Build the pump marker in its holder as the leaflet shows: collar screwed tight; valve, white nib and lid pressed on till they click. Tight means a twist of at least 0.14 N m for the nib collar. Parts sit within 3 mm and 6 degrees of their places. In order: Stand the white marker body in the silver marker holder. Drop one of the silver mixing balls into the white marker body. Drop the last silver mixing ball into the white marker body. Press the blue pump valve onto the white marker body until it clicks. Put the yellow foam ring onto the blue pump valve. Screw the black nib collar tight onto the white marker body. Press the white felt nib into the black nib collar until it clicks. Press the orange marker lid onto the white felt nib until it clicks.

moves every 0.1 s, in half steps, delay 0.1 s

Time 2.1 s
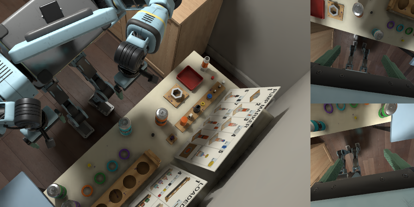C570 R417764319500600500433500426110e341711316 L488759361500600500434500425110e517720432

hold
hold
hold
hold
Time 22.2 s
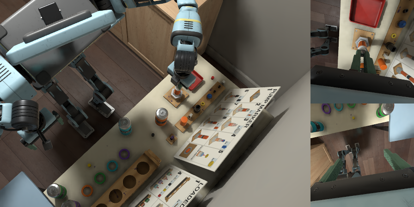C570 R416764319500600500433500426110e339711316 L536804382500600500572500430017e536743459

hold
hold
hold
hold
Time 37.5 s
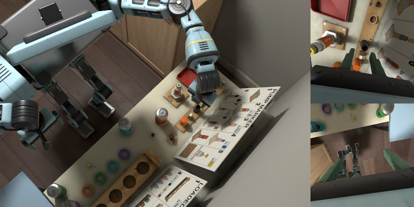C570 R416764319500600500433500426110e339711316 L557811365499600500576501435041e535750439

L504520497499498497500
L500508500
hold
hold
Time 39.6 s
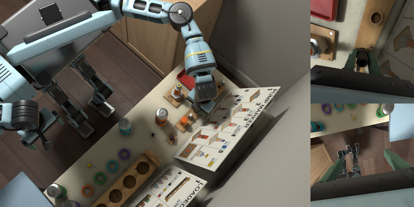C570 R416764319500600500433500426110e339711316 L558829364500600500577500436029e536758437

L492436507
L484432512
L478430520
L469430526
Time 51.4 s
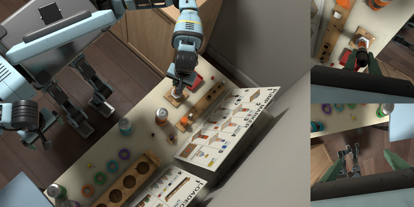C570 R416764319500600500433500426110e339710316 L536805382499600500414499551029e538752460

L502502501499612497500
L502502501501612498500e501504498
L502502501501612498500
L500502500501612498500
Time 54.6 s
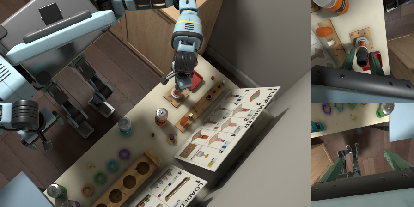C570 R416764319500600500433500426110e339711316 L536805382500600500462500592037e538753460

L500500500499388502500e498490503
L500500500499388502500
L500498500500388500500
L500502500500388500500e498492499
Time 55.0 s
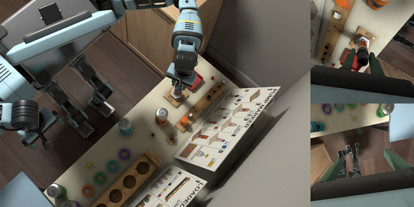C570 R416764319500600500433500426110e339711316 L536805382500600500406500533037e538751460

L500500500500388500500
L500500500499388502500e497488501
L500500500499388502500
L500500500500388500500
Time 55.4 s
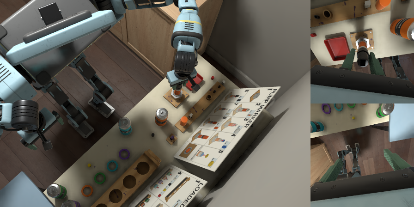C570 R416764319500600500433500426110e339711316 L536805382500600500412500453037e537749460

L500500500500388500500e497486498
L500500500500388500500
L500498500499388502500
L500500500499388502500e497490501
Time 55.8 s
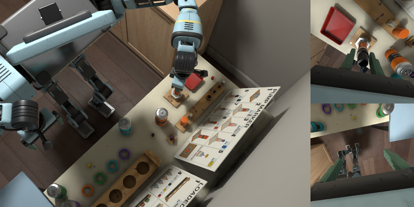C570 R416764319500600500433500426110e339711316 L536805382500600500476501403037e537747460

L500500500500388500500
L500500500500388500500
L500500500500388500500e496488503
L500500500500390500500
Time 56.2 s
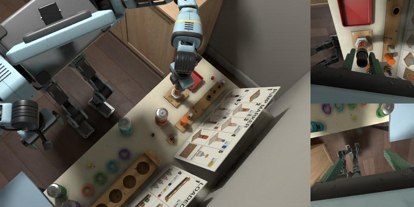C570 R416764318500600500433500426110e339711316 L536805382500600500556500417037e536745459

L498500499500394500500
L500500500500424500500e497490501
L500500500500466500500
hold
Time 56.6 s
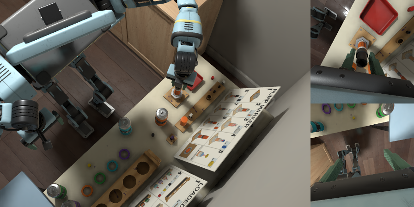C570 R416764319500600500433500426110e339711316 L536805382500600500594500467037e536743459

hold
L500500500498502499481
hold
hold
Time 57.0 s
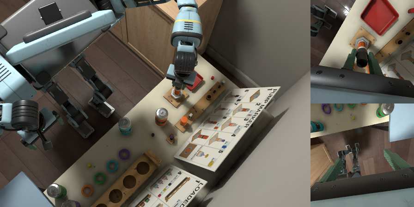C570 R416764319500600500433500426110e339710316 L536806382500600500595500467029e536743459

hold
hold
L500500500502530501500
L500500500502574501500
L500500500500602500500e503510499
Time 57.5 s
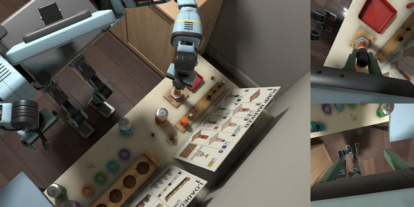C570 R416764319500600500433500426110e339710316 L536805382500600500583500444028e536744459

L501500503500610500500
L501500503500612500500e502506501
L500500500501612498500
L500500500503612499500
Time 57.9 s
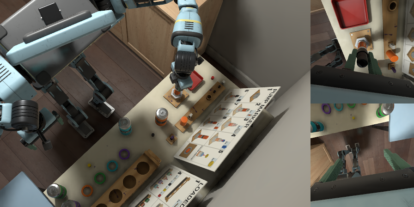C570 R416764318500600500433500426110e339711316 L536806382500600499526499403028e536745460

L502500501503612499500
L501500503501612498500e502508501
L501500503501612498500
L501500503501612498500e502508497
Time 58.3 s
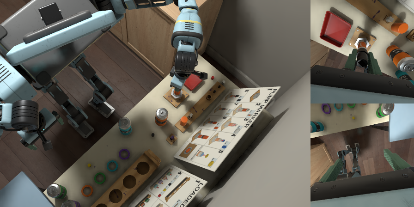C570 R416764318500600500433500426110e339711316 L536806382500600499446499416028e537748460

L502500501501612498500
L502500501501612498500e501504498
L502502501502612497500
L502502501502612497500
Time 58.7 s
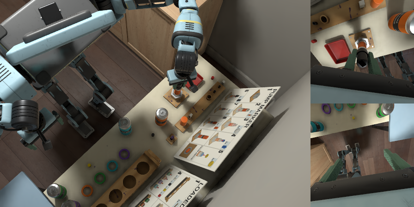C570 R416764319500600500433500426110e339710316 L536806382499600499401499484028e538750460

L502502501501612498500e501506498
L502500501501612498500
L502500501499612497500
L502500501499612497500e501506498
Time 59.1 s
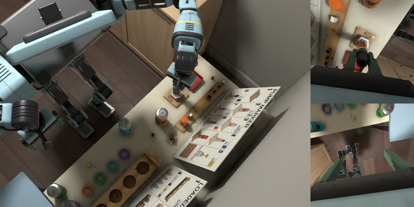C570 R416764318500600500433500426110e339710316 L536806382499600500422500562028e538752460

L500500500501612498500
L500500500501612498500e501506498
L500500500501612498500
L500500500500612500500e501504503
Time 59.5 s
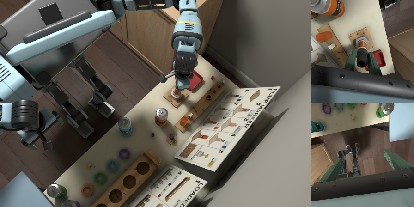C570 R416764318500600500433500426110e339711316 L536806382500600500493500600028e538754460

L502500501500612500500
L502500501500612500500
L499500502501612498500e500504500
L499500502501610498500
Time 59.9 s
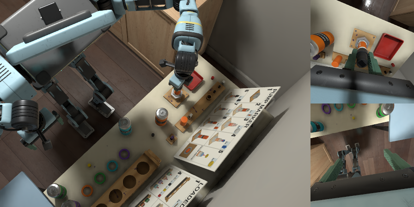C570 R416764318500600500433500426110e339711316 L536806382499600499569501572028e539756460

L501500503501608498500
L502500501501576498500e500502500
L502500501501532498500
hold
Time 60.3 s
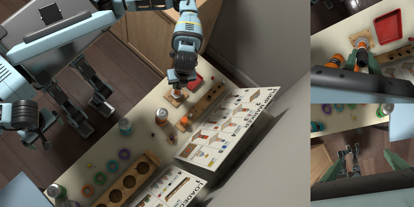C570 R416764319500600500433500426110e339711316 L536806382500600499599501516028e539757460

hold
L502500501501500498510
L502500501501500498509
L500500500500498500500
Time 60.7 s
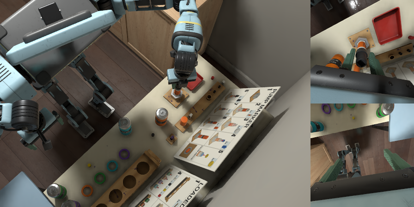C570 R416764319500600500433500426110e339711316 L536806383500600500599500515038e539756460

L498500499500472500500
L498500499500436500500
L500500500500410500500e498494499
L501500498500396500500
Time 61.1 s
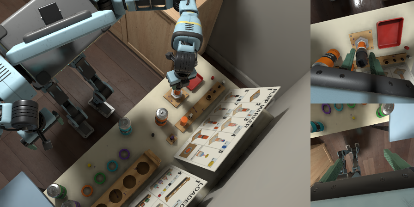C570 R416764319500600500433500426110e339711316 L536806382500600500589500545037e539756460

L500500500499390502500e498492499
L500502500499388502500
L500500500500388500500e498490499
L500500500500388500500
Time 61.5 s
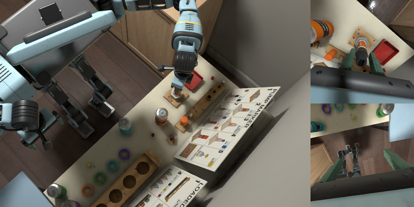C570 R416764319500600500433500426110e339711316 L536806382500600500528500596037e538755460

L500500500500388500500
L500500500499388502500e498490503
L500498500499388502500
L500498500500388500500
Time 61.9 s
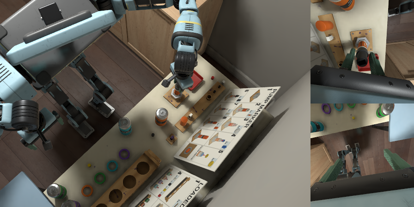C570 R416764319500600500433500426110e339711316 L536806382500600500448500585037e538753460

L500500500500388500500e498492499
L500502500500388500500
L500500500499394502500e498492499
L500500500499404502500
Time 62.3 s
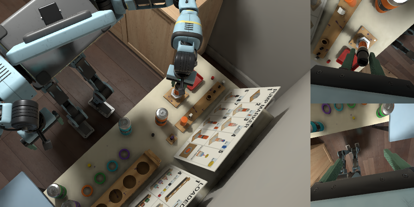C570 R416764319500600500433500426110e339711316 L536806382501600500402501519037e538751460

L500500500500436500500
L500500500500472500500
hold
hold
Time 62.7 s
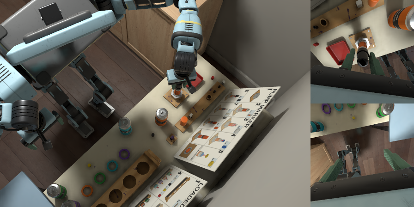C570 R416764319500600500433500426110e339711316 L536806382500600500402500480037e538751460

L500500500500502500481
hold
hold
hold
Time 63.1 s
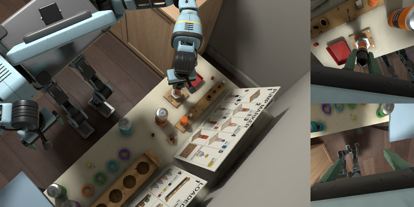C570 R416764319500600500433500426110e339711316 L536806382500600500402500481029e538751460

hold
L500500500500522500500e499496497
L500500500500552500500
L500500500500582500500
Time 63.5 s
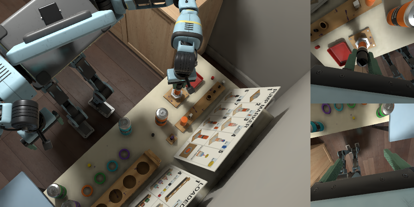C570 R416764319500600500433500426110e339711316 L536806382500600500400500493028e538751460

L500502500500600500500e501504503
L500502500501610498500
L499500502501612498500
L501500503503602499500
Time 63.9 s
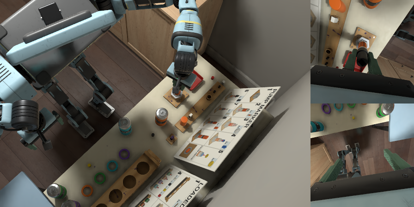C570 R416764319500600500433500426110e339711316 L536806382500600499422501562028e538752460

L502500501502586501500e500500500
L502500501503578499500
L499500502501576498500
L499500502501566498500
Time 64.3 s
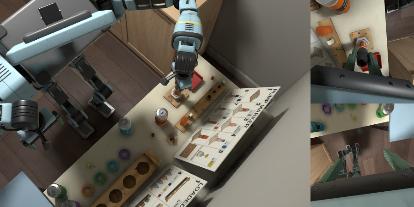C570 R416764318500600500433500426110e339711316 L536806382500600499475501597028e538753460

L501500503502554501500
L501500503502536501500
hold
hold
